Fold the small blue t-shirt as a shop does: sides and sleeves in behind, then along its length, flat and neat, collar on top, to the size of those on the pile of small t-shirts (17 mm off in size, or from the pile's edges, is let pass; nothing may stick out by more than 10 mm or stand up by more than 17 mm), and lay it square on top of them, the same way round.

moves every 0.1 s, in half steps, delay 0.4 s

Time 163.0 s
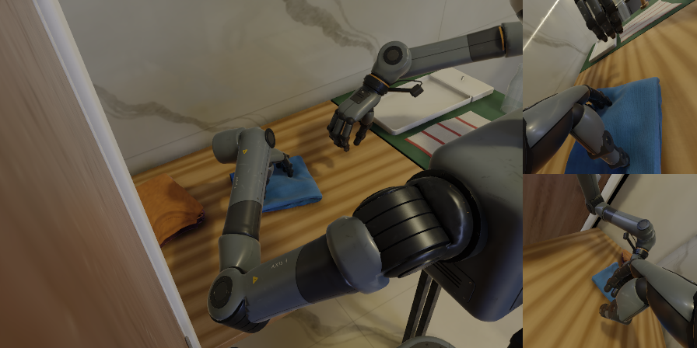C542 R539665453487599493414485452022t517527624i525566625m506566625r486567621e649607457 L487688446502600503436503423094t517508622i528402625m506393625r482393621e473654341

L490504501500520502500i500502500
L490504501500522500500
L490504501498522500500i500501500
L490504503498522502500
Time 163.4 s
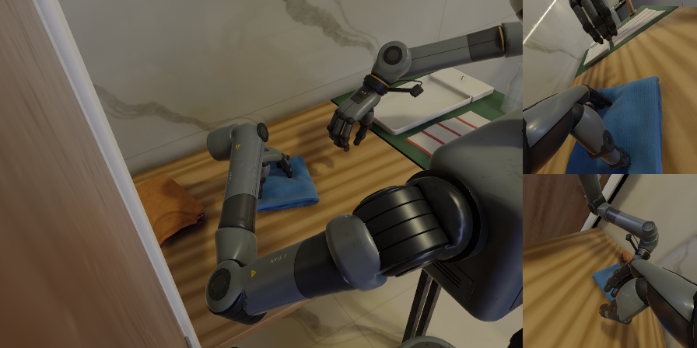C542 R539665453487599493414485452022t517527624i525566625m506566625r486567621e649607457 L486688446502600502427503432094t519508622i528401626m506393625r482393621e472653343

L490504503498522502500i500502500
L492504502498522502500t499500500
L490504501500520502500
L490504501500520500500i500504501
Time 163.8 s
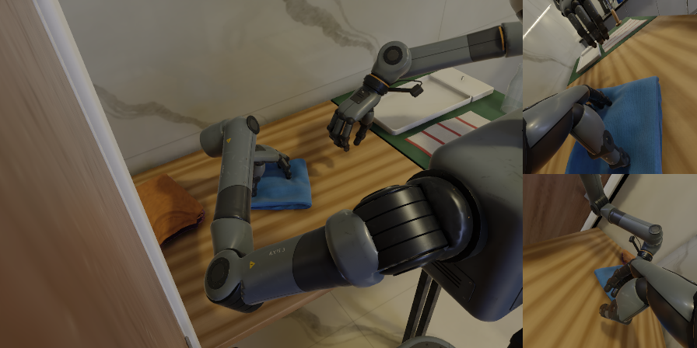C542 R539665453487599493414485452022t517527624i525566625m506566625r486567621e649607457 L484688447503600502417503444094t518508622i528401625m506393625r482393621e472651348

L490504501498522500500i499505502
L492504502498516502500i499506502
Li500504501
hold
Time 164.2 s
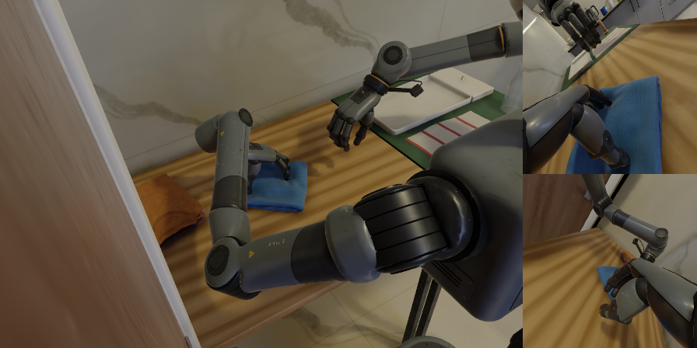C542 R539665453487599493414485452022t517527624i525566625m506566625r486567621e649607457 L482688447502600502410503457095t518508622i528401625m506393624r482393621e472649353

Lm500500501
Li500502500
hold
hold
Lm500500499
